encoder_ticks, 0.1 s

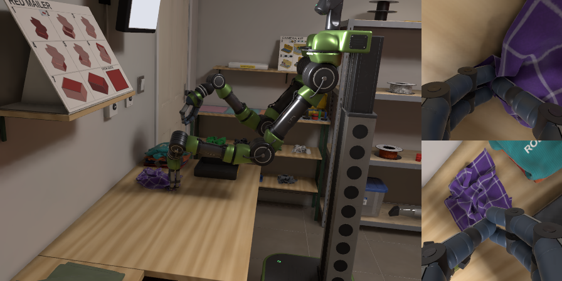R joints -28 34 102 9 -80 150, 659 71 278, 40 1 -92, -55 -80 -24, 0, tips 0 -5 144, 12 3 146, -12 3 147. L joints 9 27 73 37 -84 114, 663 250 18, 0 0 -100, 53 -85 0, 0, tips 0 9 147, 12 -5 148, -12 -6 147. Torso joints 572. Base. Camera 238 1805 678, 16 -95 -27, -98 -18 4
1735,2437,3212,2151,1139,3759,0,0,-5,144,12,3,146,-12,3,147,2155,2360,2878,2468,1095,3341,0,0,9,147,12,-5,148,-12,-6,147,572,0,0,2048

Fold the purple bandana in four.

1735,2437,3212,2151,1138,3759,0,0,-3,144,12,2,145,-12,2,146,2156,2357,2884,2468,1090,3343,0,0,-17,132,12,15,137,-12,13,137,572,0,0,2048
